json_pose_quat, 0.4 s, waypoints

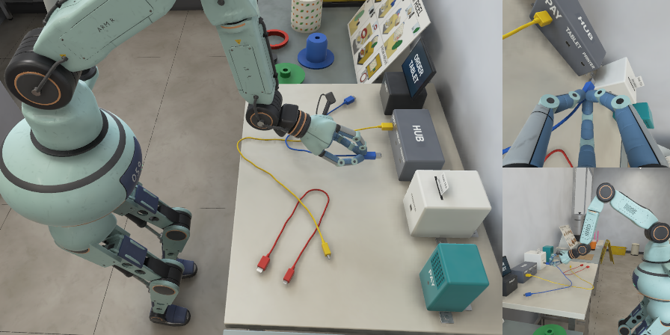R 616 10 93, 88 -9 -47, 13 -90 41, 2, tips 0 -10 146, 7 4 145, -8 7 147. Base. Camera 434 -619 812, -7 63 -78, 100 5 -5
{"arm": {"position": [0.616, 0.010, 0.093], "rotation": [0.150, 0.843, 0.162, 0.491], "gripper": 0.002, "thumb": [0.000, -0.010, 0.146], "index": [0.007, 0.004, 0.145], "middle": [-0.008, 0.007, 0.147]}, "base": [0.000, 0.000, 0.000]}

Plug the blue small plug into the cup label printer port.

{"arm": {"position": [0.625, -0.074, 0.065], "rotation": [0.159, 0.849, 0.168, 0.475], "gripper": 0.000, "thumb": [0.000, -0.007, 0.145], "index": [0.005, 0.003, 0.144], "middle": [-0.004, 0.003, 0.144]}}
